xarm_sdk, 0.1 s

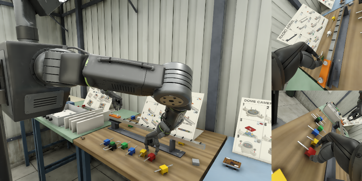R 433 -267 46, 0 0 -100, 0 100 0, 20, tips 13 17 105, 13 62 105, 6 36 62, -8 34 55, -18 33 50. L 558 105 155, 1 0 -100, -77 64 -1, 2, tips 14 -30 104, 13 -52 105, 6 -37 58, -8 -35 51, -18 -34 46. Base. Camera -132 -663 454, 74 65 -17, 66 -75 -1
right.set_servo_cartesian([433.3, -267.1, 45.9, -180.0, 0.2, 179.8])
right.set_gripper_position(208)
right.move_thumb(12.7, 16.8, 104.7)
right.move_index(12.6, 61.9, 105.2)
right.move_middle(5.7, 36.4, 61.8)
right.move_ring(-8.0, 33.9, 55.0)
right.move_little(-18.0, 32.7, 50.0)
left.set_servo_cartesian([558.1, 104.7, 155.3, -179.7, 0.4, -129.7])
left.set_gripper_position(24)
left.move_thumb(13.8, -29.6, 104.3)
left.move_index(13.0, -52.2, 105.0)
left.move_middle(5.5, -36.7, 57.7)
left.move_ring(-8.0, -34.7, 50.9)
left.move_little(-18.2, -33.9, 46.0)
base.move(0.0, 0.0, 0.0)

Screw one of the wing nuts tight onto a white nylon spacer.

right.set_servo_cartesian([433.2, -267.1, 45.7, -180.0, 0.2, 179.8])
right.set_gripper_position(209)
right.move_thumb(12.8, 16.7, 104.7)
right.move_middle(5.7, 36.4, 61.9)
right.move_ring(-8.1, 34.0, 54.5)
right.move_little(-17.9, 32.7, 50.1)
left.set_servo_cartesian([557.2, 104.5, 138.6, -179.3, 1.2, -129.7])
left.set_gripper_position(0)
left.move_thumb(15.0, -34.5, 103.2)
left.move_index(13.9, -47.2, 103.5)
left.move_middle(5.5, -36.6, 57.5)
left.move_ring(-8.0, -34.8, 50.8)
left.move_little(-18.1, -34.0, 45.9)
base.move(0.1, -0.2, 0.0)
